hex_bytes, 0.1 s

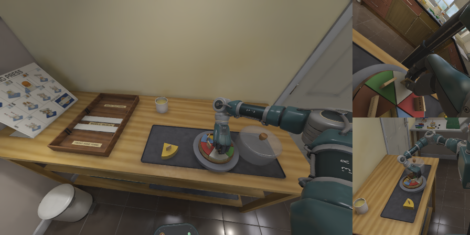R 222 532 299, -1 99 -11, -7 -11 -99, 1, tips 14 39 124, 23 55 125, 6 55 125, -11 43 56, -22 42 51. Base. Camera 1597, 0 71 70, 100 0 0

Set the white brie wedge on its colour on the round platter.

7FF7FF7FB800800800F968007BC80F80182880C80382980D800800800800800800800800800
